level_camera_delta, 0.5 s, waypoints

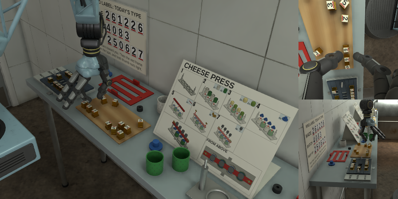R -208 618 940, -5 100 -3, -81 -5 -58, 23, tips 0 -24 176, 30 125 157, 0 22 178, -30 124 157. Camera 735, 0 56 83, 100 -1 0

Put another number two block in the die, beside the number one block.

R556542440499502500501t500500500i500500500m500500500r500500500
